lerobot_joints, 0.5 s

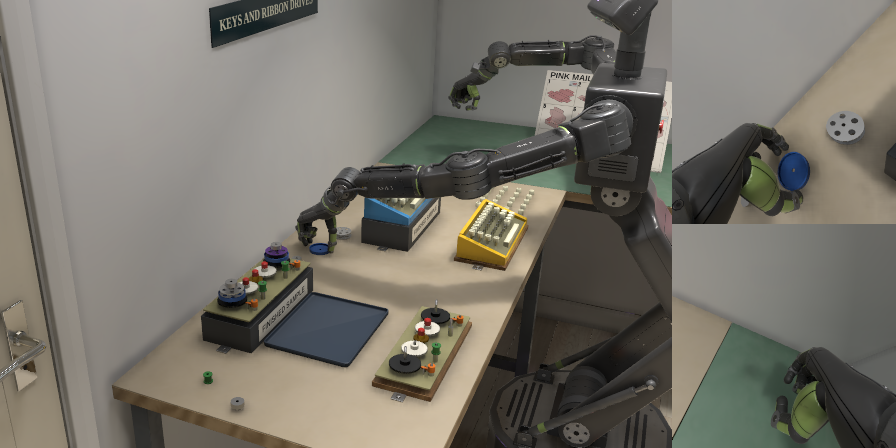R joints 106 76 -107 97 67 -60 48, 523 -459 999, 0 0 -100, 94 -33 0, 9, tips 17 30 106, 18 65 108, 6 43 74, -10 40 66, -22 39 59. L joints 72 36 -81 41 93 -41 -17, 681 342 840, 0 -2 -100, -96 26 0, 60, tips 15 -9 124, 24 -84 125, 6 -84 125, -10 -40 66, -21 -39 60. Torso joints 425. Base. Camera -46 1935 1687, 36 -84 -41, -92 -39 0
{"right_j1.pos": 105.9, "right_j2.pos": 75.8, "right_j3.pos": -107.0, "right_j4.pos": 97.1, "right_j5.pos": 67.0, "right_j6.pos": -60.5, "right_j7.pos": 47.6, "right_grip.pos": 10, "right_thumb_x.pos": 17.0, "right_thumb_y.pos": 29.8, "right_thumb_z.pos": 106.4, "right_index_x.pos": 17.6, "right_index_y.pos": 64.6, "right_index_z.pos": 107.6, "right_middle_x.pos": 5.8, "right_middle_y.pos": 43.4, "right_middle_z.pos": 74.3, "right_ring_x.pos": -10.1, "right_ring_y.pos": 39.9, "right_ring_z.pos": 66.2, "right_little_x.pos": -21.6, "right_little_y.pos": 39.0, "right_little_z.pos": 59.2, "left_j1.pos": 71.7, "left_j2.pos": 36.1, "left_j3.pos": -81.1, "left_j4.pos": 40.9, "left_j5.pos": 93.1, "left_j6.pos": -41.3, "left_j7.pos": -16.6, "left_grip.pos": 62, "left_thumb_x.pos": 15.0, "left_thumb_y.pos": -9.4, "left_thumb_z.pos": 124.2, "left_index_x.pos": 23.8, "left_index_y.pos": -84.0, "left_index_z.pos": 125.4, "left_middle_x.pos": 6.3, "left_middle_y.pos": -84.1, "left_middle_z.pos": 125.1, "left_ring_x.pos": -9.7, "left_ring_y.pos": -40.5, "left_ring_z.pos": 66.3, "left_little_x.pos": -21.5, "left_little_y.pos": -38.9, "left_little_z.pos": 60.1, "t1.pos": 424.8, "forward.pos": 0.0, "left.pos": 0.0, "turn_left.pos": 0.0}

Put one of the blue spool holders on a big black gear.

{"right_j1.pos": 105.9, "right_j2.pos": 75.8, "right_j3.pos": -107.0, "right_j4.pos": 97.1, "right_j5.pos": 67.0, "right_j6.pos": -60.5, "right_j7.pos": 47.6, "right_grip.pos": 10, "right_thumb_x.pos": 17.0, "right_thumb_y.pos": 29.8, "right_thumb_z.pos": 106.4, "right_index_x.pos": 17.7, "right_index_y.pos": 65.0, "right_index_z.pos": 107.7, "right_middle_x.pos": 5.7, "right_middle_y.pos": 43.5, "right_middle_z.pos": 74.5, "right_ring_x.pos": -10.2, "right_ring_y.pos": 40.6, "right_ring_z.pos": 65.4, "right_little_x.pos": -20.8, "right_little_y.pos": 39.5, "right_little_z.pos": 58.8, "left_j1.pos": 71.6, "left_j2.pos": 36.0, "left_j3.pos": -81.0, "left_j4.pos": 40.6, "left_j5.pos": 93.1, "left_j6.pos": -41.2, "left_j7.pos": -16.7, "left_grip.pos": 50, "left_thumb_x.pos": 15.0, "left_thumb_y.pos": -15.4, "left_thumb_z.pos": 124.2, "left_index_x.pos": 23.8, "left_index_y.pos": -78.0, "left_index_z.pos": 125.4, "left_middle_x.pos": 6.3, "left_middle_y.pos": -79.1, "left_middle_z.pos": 125.1, "left_ring_x.pos": -9.7, "left_ring_y.pos": -40.4, "left_ring_z.pos": 66.3, "left_little_x.pos": -21.3, "left_little_y.pos": -39.0, "left_little_z.pos": 60.2, "t1.pos": 424.8, "forward.pos": 0.1, "left.pos": 0.0, "turn_left.pos": 0.0}
